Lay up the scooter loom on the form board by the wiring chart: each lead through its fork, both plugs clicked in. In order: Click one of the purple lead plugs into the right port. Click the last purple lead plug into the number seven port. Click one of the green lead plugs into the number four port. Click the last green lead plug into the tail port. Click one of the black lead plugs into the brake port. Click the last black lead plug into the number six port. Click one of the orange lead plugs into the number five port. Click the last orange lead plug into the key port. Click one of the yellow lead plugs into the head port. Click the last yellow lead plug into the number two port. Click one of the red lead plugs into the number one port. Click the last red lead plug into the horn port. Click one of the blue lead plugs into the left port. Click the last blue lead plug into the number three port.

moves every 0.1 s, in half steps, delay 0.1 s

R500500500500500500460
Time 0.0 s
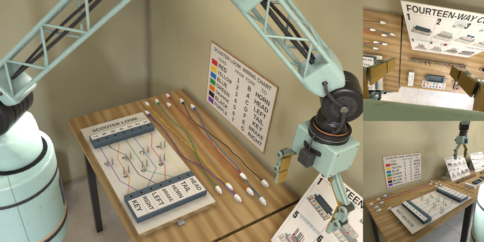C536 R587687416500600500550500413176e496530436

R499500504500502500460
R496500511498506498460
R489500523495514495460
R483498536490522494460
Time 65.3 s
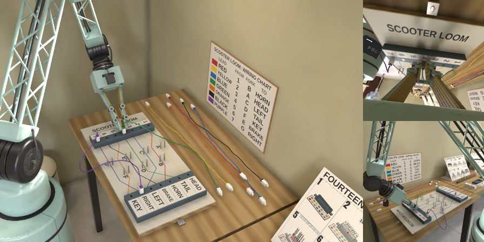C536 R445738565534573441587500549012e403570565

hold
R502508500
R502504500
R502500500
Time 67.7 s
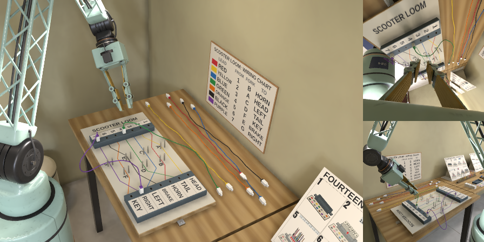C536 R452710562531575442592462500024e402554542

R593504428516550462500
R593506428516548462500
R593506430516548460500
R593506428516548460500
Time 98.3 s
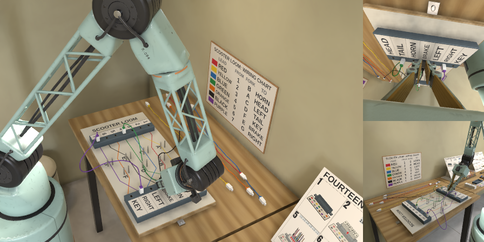C536 R492737482467574558413500450012e475566442

hold
hold
R500510500
R500512500
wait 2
R500508502
R500502502
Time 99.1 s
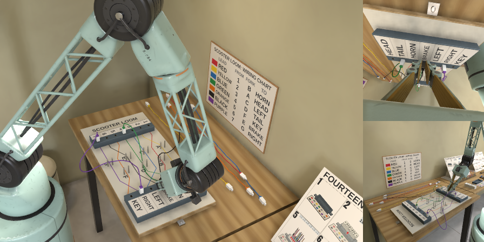C536 R492738482467574558413500450012e475566442

R500500500
R500498500
R500496500
hold
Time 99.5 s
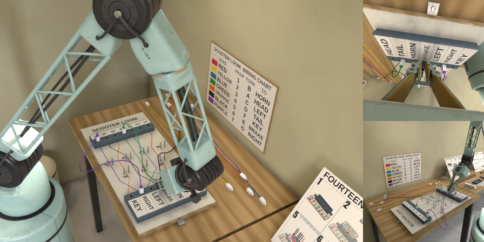C536 R492738482467575557413500450012e474566443

hold
R500498500502500502512
hold
hold
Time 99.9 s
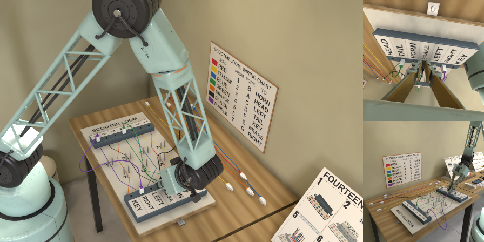C536 R492738482467575557413500450012e474565443

hold
R503494495
R506484489
R509470484
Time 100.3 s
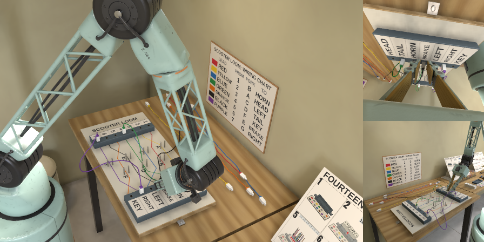C536 R492737481467575557413500450024e474566443

R512454479
R510448481502498498500
R506454489504492491500
R502456500509484486500
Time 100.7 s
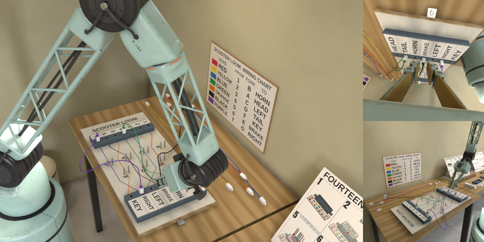C536 R494728477467575557413501450024e467561442

R502442508512478479500
R503432524513474475500
R503430551515468468500
R509450576517464464500
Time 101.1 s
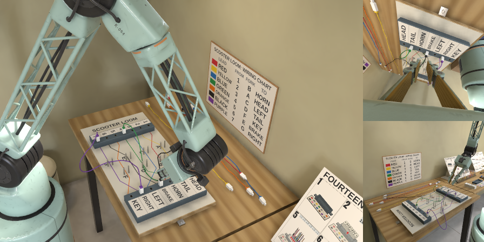C536 R495716479470576558423517439024e457554445

R509474596517464464500
R512494610517466467500
R511504614517468467500
R512506612517470467500
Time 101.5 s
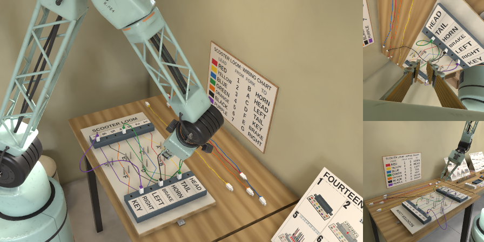C536 R497709498474577558449540424024e449549456

R512506612517470466500
R514506612515472466500
R512506610515472466500
R512504610515472466500
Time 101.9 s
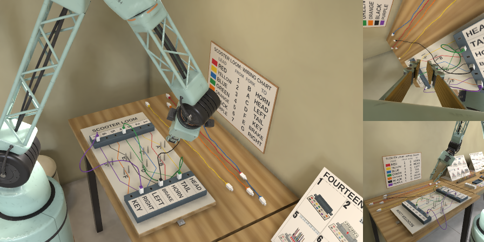C536 R499711521478577559479556420024e450549467

R512506612513470464500
R512506612513470464500
R512504612513472464500
R512504610513472464500
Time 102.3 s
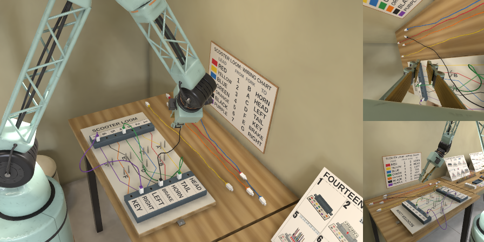C536 R502712545482578560512563423024e450550479

R510504612513472464500
R512506612511472465500
R512506612511470465500
R510506612511470465500
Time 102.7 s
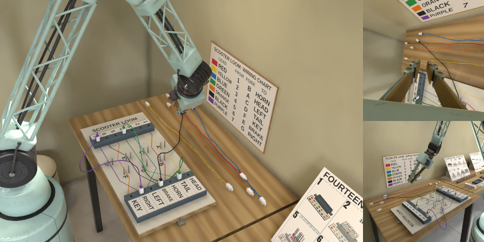C536 R504713568487578562544560433024e450552491

R512506612510470463500
R512506610508472463500
R512506610508472463500
R510516610508468461500
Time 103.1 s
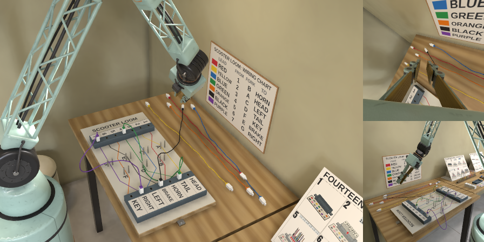C536 R507714591491578562571549449024e450555503

R511528606507466457500
R512548592507466457503
R507560570505468460500
R506570548506470462500
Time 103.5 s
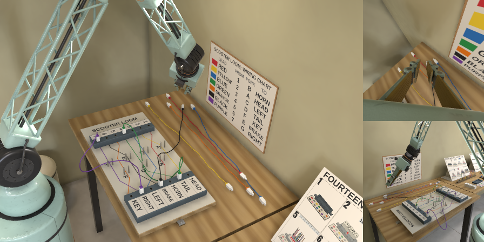C536 R509720613497577563592527472025e453561517

R503570530505474468500
R503564516503480475500
R501548506502488481500
R500530500502494489500
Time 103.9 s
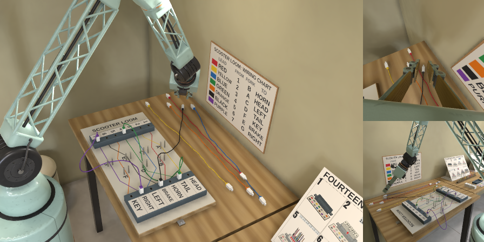C536 R510733620501576565600505493027e459569527

R500512498501498494500
R500504500500500498500
hold
hold
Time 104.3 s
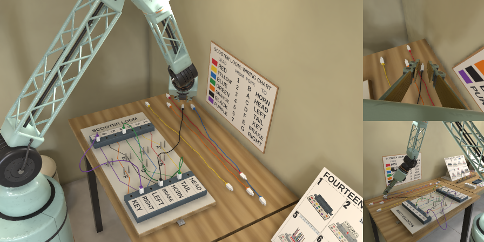C536 R510737620503576565600500496027e461571529

hold
R500502500
R498510500504500501500
R498516502510498500500
R500524502514498499500
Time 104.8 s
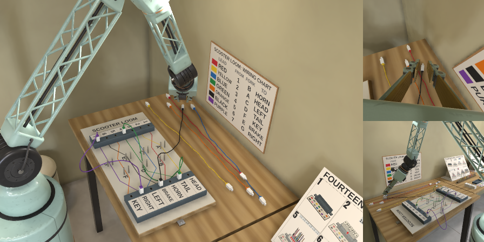C536 R509738621503575566600500496027e461572529

R500528502518498498500
R502528502514500499500
R502528500508500500500
R500524498
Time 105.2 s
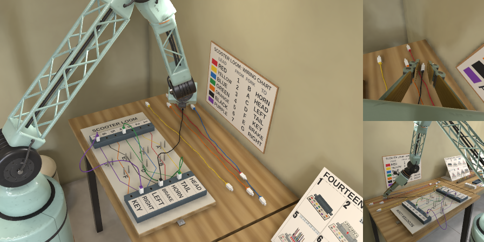C536 R510744621503568573600500496027e468578531

R502524500
R500514500
hold
hold
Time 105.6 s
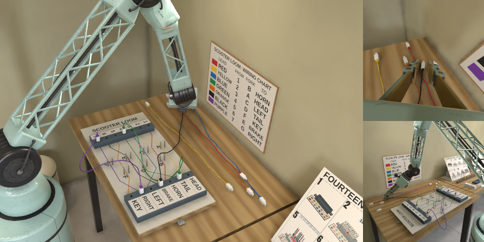C536 R510748621502567574600500497027e472582532

hold
R500500502500500500473
hold
hold
hold
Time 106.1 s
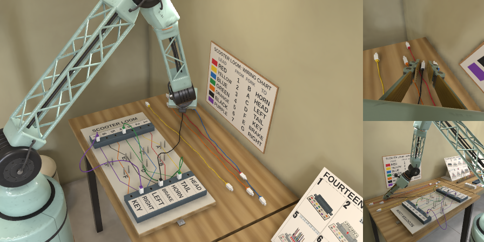C536 R510748621503567574600500497020e472582532

hold
hold
R498494498498500500500
R498484498496500499500
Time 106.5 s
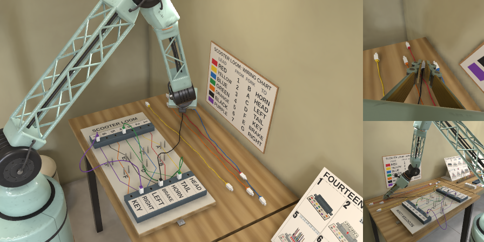C536 R510748621502567574600500497012e472582532

R497466497491500498500
R497448497487500499500
R492432493484498500500
R490422490479498498500
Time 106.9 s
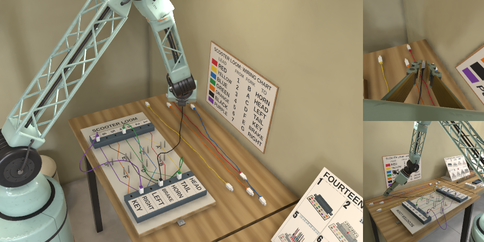C536 R509739620503571570600499497012e466575530

R489418488479498496500
R489422488481498496500
R490430490481498498500
R489432488483498498500
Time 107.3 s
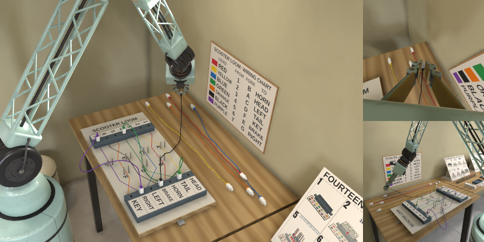C536 R506723618504580560600496498012e450562523

R485434487481498498500
R483434487481498498500
R482434485481498498500
R478432482481498498500
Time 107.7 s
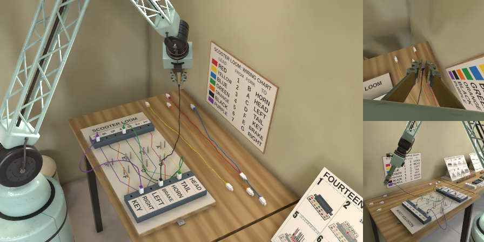C536 R503709615505587550600494500012e438554517

R471430482479498498500
R462428478475498499500
R451424472473498500500
R442420468471498498500
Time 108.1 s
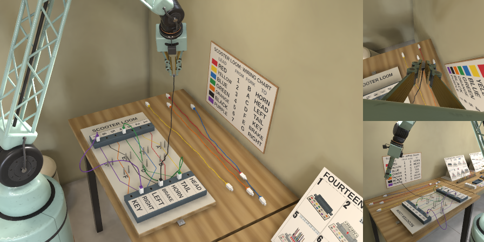C536 R496694611506593537600493502012e426547512

R431422464469496499500
R424430461467496499500
R418438461469496501500
R411442460470496503500
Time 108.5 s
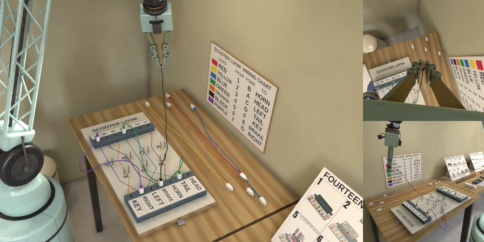C536 R482678603508598519599491506012e412541506

R407448459470496503500
R407452459468498503500
R405460458468498503500
R404470456468496505500
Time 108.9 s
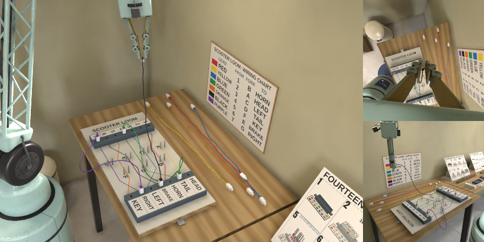C536 R463667594509600500599491509012e400538501

R402482454468496505500
R399492453466498505500
R399504451466498505500
R403514452469498507500
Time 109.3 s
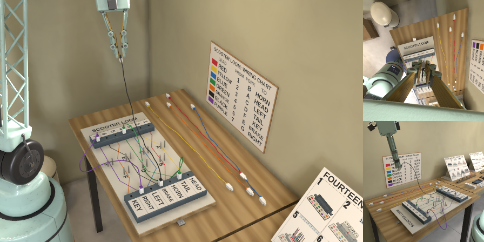C536 R442663585510598481599492514012e393537499

R405520451471498506500
R412524454473500506500
R426524461475500508500
R442522470479500507500
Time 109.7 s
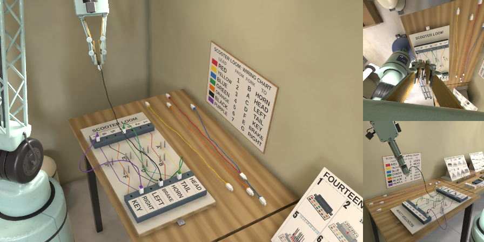C536 R423667575511592463599495517012e388537503

R459516480485502507500
R472510486491502504500
R488506492
hold
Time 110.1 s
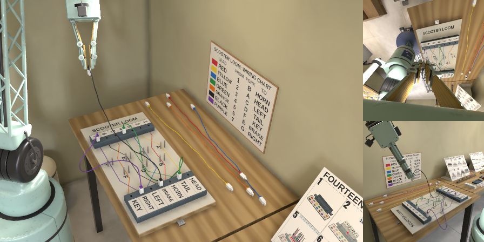C536 R416670571509589455599499517012e387538507

hold
hold
hold
R499506496
R499510494500502500500
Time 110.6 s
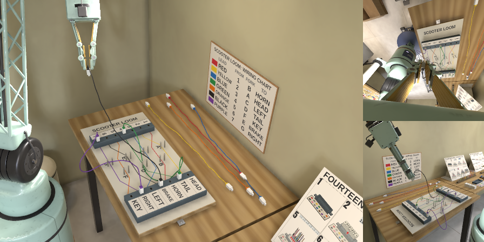C536 R416670571508589455599500516012e387538508

R499512494
R499512496500502502500
R501512496500502502500
R501512496
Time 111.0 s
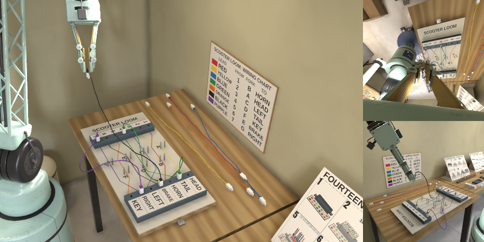C536 R416673570507589455599500515012e387538508

R499508496502502500500
hold
hold
hold
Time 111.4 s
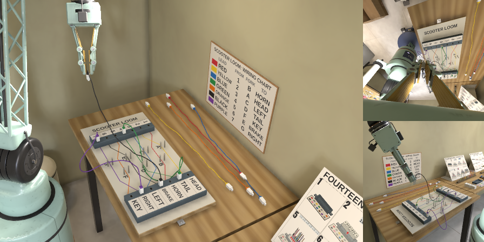C536 R416675569506589455599500514012e388538508

hold
hold
R500500500498500500500
R500500502
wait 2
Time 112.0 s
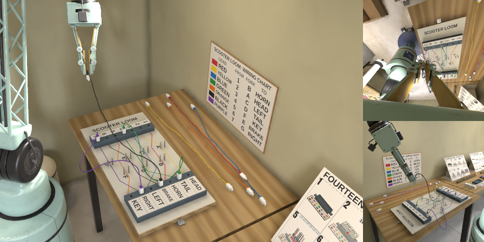C536 R416675569506589455599500514012e388538508

hold
R505504495
R510510490
R517518484
R522526479
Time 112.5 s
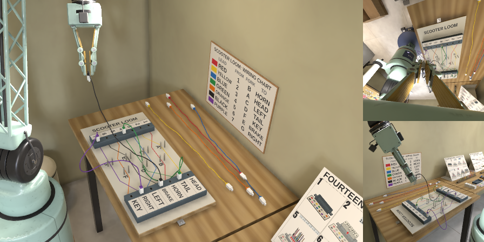C536 R417676568506589455599501514012e388539509

R527534474502498500500
R532538466
R532540466503502497500
R528542469503506497500
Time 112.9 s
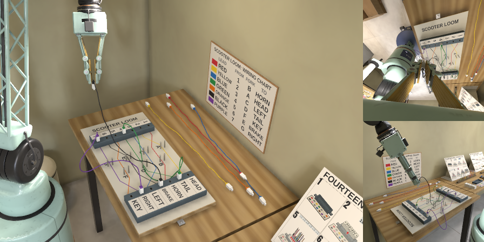C536 R422682563505589455599501514012e391539508

R523542472503512497500
R517544476503518497500
R508546480503524497500
R503550487504524499500
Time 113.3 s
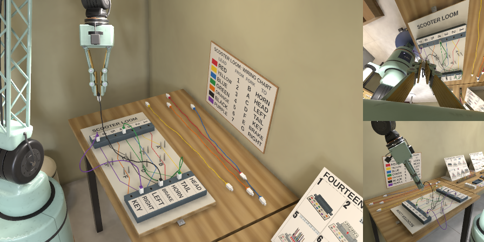C536 R427692556502590456600500505012e394539509

R498558492502518500500
R495566495498512500500
R489572498494502499500
R490572502491490498500
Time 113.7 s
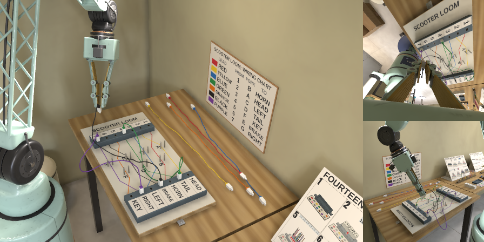C536 R427704554496590456600500491012e399542517

R491570506491480498500
R494564510489472498500
R496552511489468498500
R499542513491466496500
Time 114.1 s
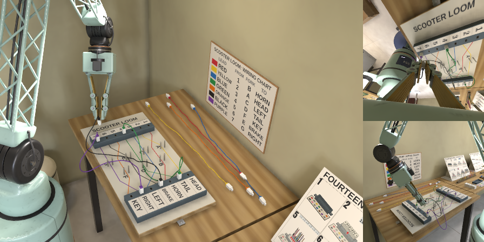C536 R425719555502585448600499503012e401550534

R501534512491464496500
R502530510489464498500
R505528505489466498500
R506526501489470496500
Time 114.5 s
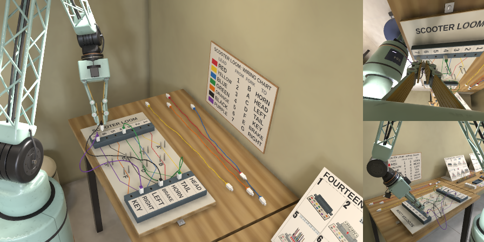C536 R426727558518581443596499529012e397557548

R508522498491476496500
R507518494493480495500
R507512492495486497500
R506508490498492498500
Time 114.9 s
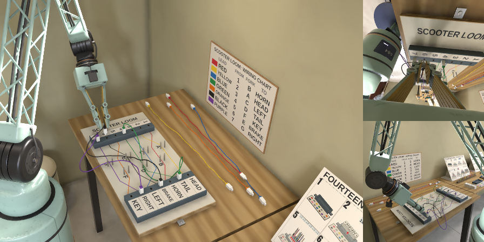C536 R427732557530576442589500546012e393562556

R505504495498496500500
hold
hold
R500500500
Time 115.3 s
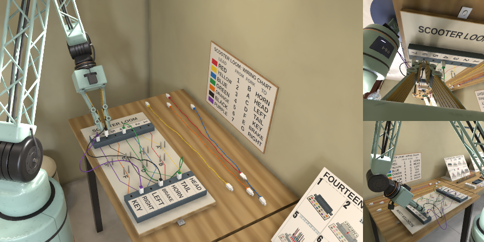C536 R428733556533575442587500550012e392562557

R500504500
R500510500
R498514500
R498514500
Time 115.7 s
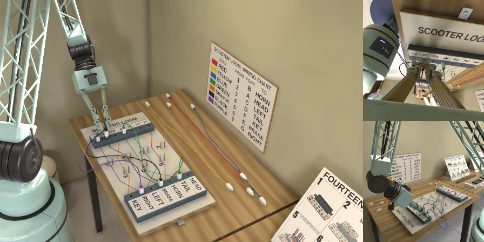C536 R428734556533574442587500549012e393563558

R500514500
R500514500
R500516500
R500518500
